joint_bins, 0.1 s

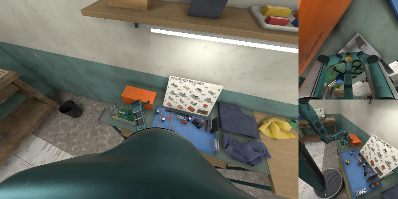R joints -26 10 85 -10 -60 -155, 456 184 38, -6 7 -100, -99 -10 6, 16, tips 0 -15 152, 14 8 152, -15 9 152. Torso joints 798. Base. Camera 99 14 859, 53 10 -84, 19 -98 0

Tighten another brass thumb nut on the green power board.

128 128 128 128 128 128 31 128 128 128 128 128 128 128 128 128 128 128 128 128
